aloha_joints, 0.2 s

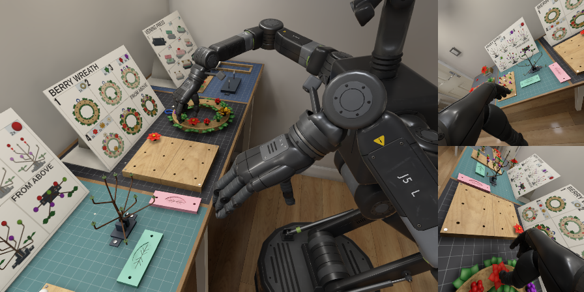R joints 111 59 -108 98 98 -46 -3, 555 -251 73, 0 0 -100, 77 64 0, 33, tips 15 14 124, 15 80 126, 6 44 74, -10 40 66, -21 39 59. L joints 101 77 -50 122 87 -100 43, 401 337 271, 0 0 -100, -100 0 0, 96, tips 15 12 123, 21 -106 124, 4 -106 125, -13 -107 122, -28 -104 102. Torso joints 196. Base. Camera 480 663 633, -4 -80 -61, -100 4 2
[1.766, 1.340, -0.866, 2.133, 1.527, -1.743, 0.742, 1.00, 0.015, 0.012, 0.123, 0.021, -0.106, 0.124, 0.004, -0.106, 0.125, -0.013, -0.107, 0.122, -0.028, -0.104, 0.102, 1.943, 1.036, -1.878, 1.711, 1.703, -0.798, -0.053, 0.35, 0.015, 0.014, 0.124, 0.015, 0.080, 0.126, 0.006, 0.044, 0.074, -0.010, 0.040, 0.066, -0.021, 0.039, 0.059, 0.196, 0.000, 0.000, 0.000]

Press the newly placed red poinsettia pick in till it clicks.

[1.766, 1.340, -0.866, 2.132, 1.526, -1.743, 0.742, 1.00, 0.015, 0.012, 0.123, 0.021, -0.106, 0.124, 0.004, -0.106, 0.125, -0.013, -0.107, 0.122, -0.028, -0.104, 0.102, 1.973, 1.069, -1.909, 1.783, 1.561, -0.797, 0.178, 0.32, 0.015, 0.015, 0.124, 0.015, 0.078, 0.126, 0.006, 0.044, 0.074, -0.010, 0.041, 0.066, -0.021, 0.039, 0.059, 0.196, 0.000, 0.000, 0.000]
